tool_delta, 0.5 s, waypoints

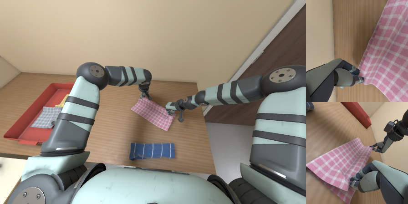R 109 599 323, 6 100 -4, -81 7 58, 0, tips 10 31 105, 16 40 105, 4 41 106, -8 36 47. L -84 590 453, -52 85 -12, -50 -41 -76, 0, tips 14 -37 105, 23 -41 105, 5 -39 105, -8 -36 47. Base. Head 5 55. Camera 637, 0 82 57, 100 0 0

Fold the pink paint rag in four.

R495506518501500500500t505523490i500490496m501490494r500500500 L504489512499500500500t501478490i494511495m499510494r500501500
